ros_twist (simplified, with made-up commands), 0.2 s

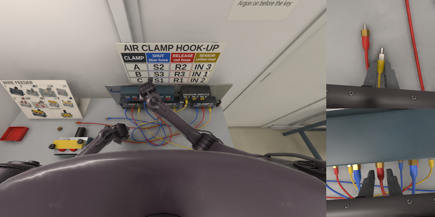R 514 78 178, 31 0 -95, 0 -100 0, 22. L 328 286 16, 11 29 -95, 92 -39 -1, 13. Base. Head 0 60. Camera 121 3 778, 50 0 -87, 0 -100 0

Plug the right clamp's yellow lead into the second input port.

right_twist: {linear: {x: -0.015, y: -0.025, z: 0.049}, angular: {x: 0.08, y: -0.16, z: 0.00}}
right_gripper: {position: 0.022}
left_twist: {linear: {x: 0.000, y: -0.009, z: 0.076}, angular: {x: -0.01, y: 0.01, z: -0.09}}
left_gripper: {position: 0.000}
cmd_vel: {linear: {x: 0.000, y: 0.000}, angular: {z: 0.00}}
head: {pan: 0.00, tilt: 0.00}
